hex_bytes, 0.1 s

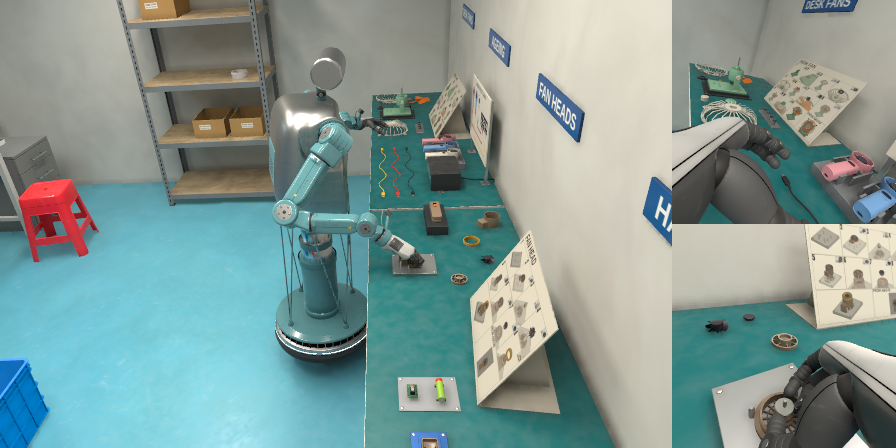R 208 1022 1492, 46 81 35, 60 0 -80, 12, tips 18 28 107, 17 67 107, 6 43 73. L 180 895 2471, 84 50 -20, -24 0 -97, 74, tips 15 -2 125, 24 -91 125, 6 -91 125. Base. Camera 1045, -3 50 87, 100 7 0

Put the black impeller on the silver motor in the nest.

8798407AE800800800D387F380080080080080080080080080080080080080080037F800800800800800800800800800800800800
